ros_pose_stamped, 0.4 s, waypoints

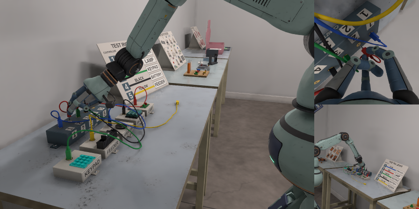R 699 68 84, 64 47 -61, 48 38 79, 18, tips 0 28 100, 11 1 145, -12 2 146. Base. Camera 191 722 378, 29 -90 -33, -95 -31 0
pose: {position: {x: 0.6995, y: 0.0682, z: 0.0841}, orientation: {x: 0.396, y: 0.805, z: 0.392, w: 0.204}}
gripper: {position: 0.0177}
thumb: {thumb_x: 0.0000, thumb_y: 0.0278, thumb_z: 0.1005}
index: {index_x: 0.0107, index_y: 0.0010, index_z: 0.1453}
middle: {middle_x: -0.0118, middle_y: 0.0018, middle_z: 0.1459}
base: {forward: 0.0000, left: 0.0000, turn_left: 0.000}

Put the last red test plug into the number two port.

pose: {position: {x: 0.6995, y: 0.0682, z: 0.0701}, orientation: {x: 0.396, y: 0.805, z: 0.393, w: 0.201}}
gripper: {position: 0.0030}
thumb: {thumb_x: 0.0000, thumb_y: 0.0279, thumb_z: 0.1004}
index: {index_x: -0.0051, index_y: -0.0007, index_z: 0.1376}
middle: {middle_x: 0.0042, middle_y: 0.0001, middle_z: 0.1388}
base: {forward: 0.0003, left: 0.0001, turn_left: 0.000}
